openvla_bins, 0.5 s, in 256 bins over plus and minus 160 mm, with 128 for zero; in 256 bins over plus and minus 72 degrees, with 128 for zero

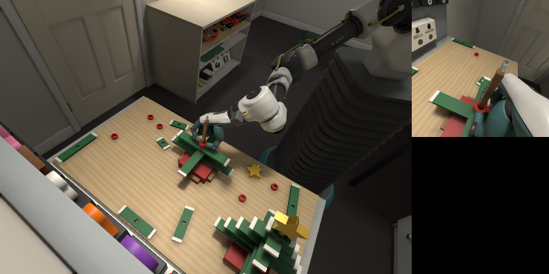R -10 25 638, -30 81 50, -83 -48 28, 10, tips 18 29 107, 18 63 109, 7 45 62, -10 43 56, -22 41 51. Base. Camera 637, 11 -63 -77

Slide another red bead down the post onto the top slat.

127 132 133 128 128 128 0 128 128 128 128 128 128 128 128 128 128 128 128 128 128 128 128 128 128
